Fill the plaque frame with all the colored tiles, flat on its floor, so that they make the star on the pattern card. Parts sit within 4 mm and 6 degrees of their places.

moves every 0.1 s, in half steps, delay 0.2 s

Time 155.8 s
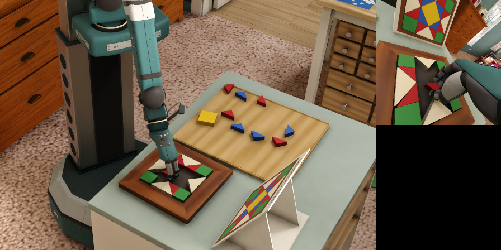C541 R500830581509600500525498403021t515528624i524565625m506564625e467705654

Rt500499500m500502500
Rt500499500m500502500
R500498500
R500488500i500501500
R502476499t500494500i500506500m500506500
R512468492496496501500t500482500i500518500m500517500
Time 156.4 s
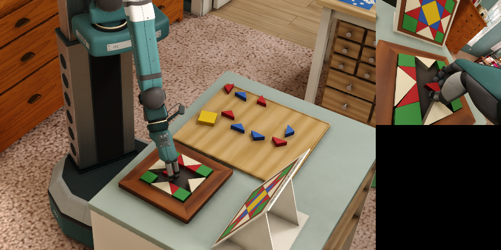C541 R500829581509600500525498403025t515527624i524567625m506567625e467705654

R522468483489490502500t500482500i500517500m500517500
R539480471481484503500
R549494465476480503500
R543502470479484503500
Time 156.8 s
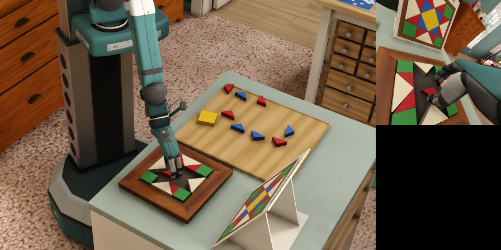C541 R504823577508599493531491405059t515510624i524584625m506584625e468703656

R527502479486490502500
R513500491493494501500
hold
hold
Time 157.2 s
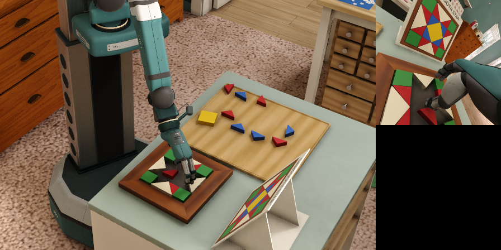C541 R510824572507598483539482410062t515508624i524585625m506585625e471707654

hold
R501508502
R501518502
R500524503
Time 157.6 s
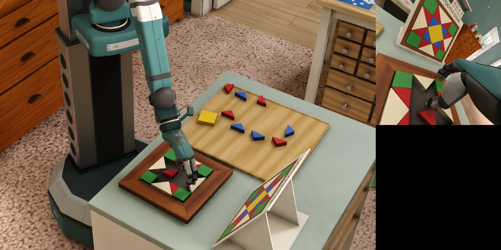C541 R510825572507598483539481410062t515508624i524585625m506585625e471707654

R498520501
R490512504499502498500
R481506506
R471500507500504500500
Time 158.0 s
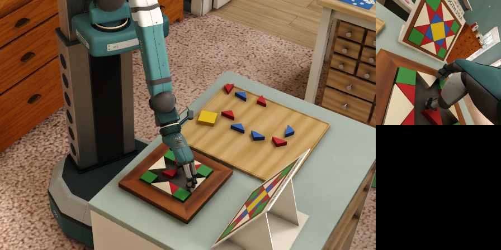C541 R509828573508598482538481410062t515508624i524585625m506585625e471709653

R467500505500506500500
R466500501500506500500
R466500495500506500500
R471500491500506500500
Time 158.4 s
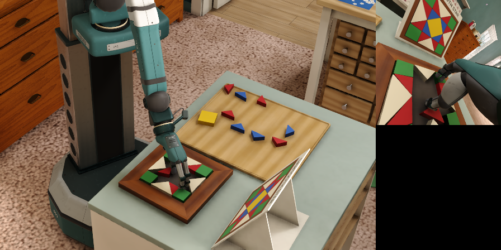C541 R503828573507598482535481408062t515508624i524585625m506585625e469708652

R474500488
R479500489501504502500
R485500492
R492498497500502500500
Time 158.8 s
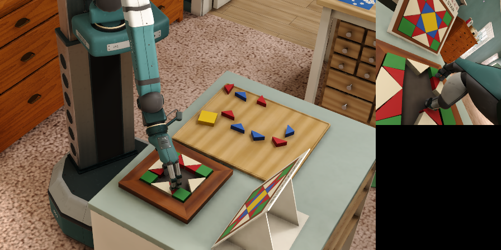C541 R498828571506598482532481407062t515508624i524585625m506585625e466708652

hold
hold
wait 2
R502486499
R507470502t500507500i500495500m500494500
